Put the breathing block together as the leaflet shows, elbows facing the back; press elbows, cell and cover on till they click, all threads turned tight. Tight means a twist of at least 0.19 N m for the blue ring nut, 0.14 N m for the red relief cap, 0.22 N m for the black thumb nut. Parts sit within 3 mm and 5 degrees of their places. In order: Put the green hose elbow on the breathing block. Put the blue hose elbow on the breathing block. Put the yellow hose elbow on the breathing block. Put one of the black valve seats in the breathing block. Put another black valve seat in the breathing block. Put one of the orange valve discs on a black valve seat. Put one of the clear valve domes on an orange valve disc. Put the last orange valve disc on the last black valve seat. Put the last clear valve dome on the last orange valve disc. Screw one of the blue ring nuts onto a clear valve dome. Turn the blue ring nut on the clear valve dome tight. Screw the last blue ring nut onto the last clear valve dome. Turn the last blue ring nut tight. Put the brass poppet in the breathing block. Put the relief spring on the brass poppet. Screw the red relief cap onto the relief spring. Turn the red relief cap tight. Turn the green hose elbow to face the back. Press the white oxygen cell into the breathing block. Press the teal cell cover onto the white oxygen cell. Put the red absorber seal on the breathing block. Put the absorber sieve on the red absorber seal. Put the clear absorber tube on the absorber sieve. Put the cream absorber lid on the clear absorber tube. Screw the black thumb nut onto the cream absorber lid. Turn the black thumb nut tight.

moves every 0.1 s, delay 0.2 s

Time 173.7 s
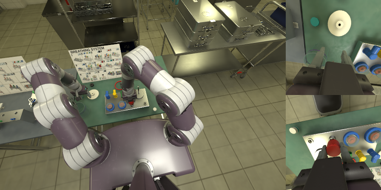C562 R478689337500600500402500480042e497567317 L388693348500600500598500519056e409577315

L503499500
hold
hold
hold
R502505500
R503510500
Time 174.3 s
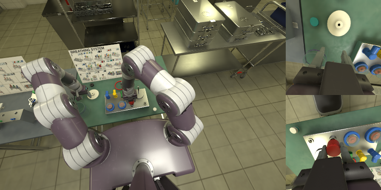C562 R478689337500600500402500480042e497567318 L389693348500600500598500519056e410577315

R504512500500500501500
R502512500
R501513500
R501513500
R501511499
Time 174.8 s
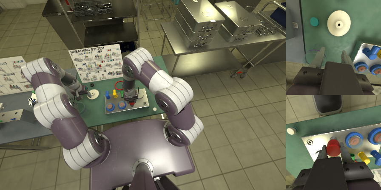C562 R479694337500600500402500480042e496571320 L389693348500600500598500519056e410577315

R501509499501502500500
R502506499500510500500
R502502499500521501500
R502502499500536501500
R502502499499550501500
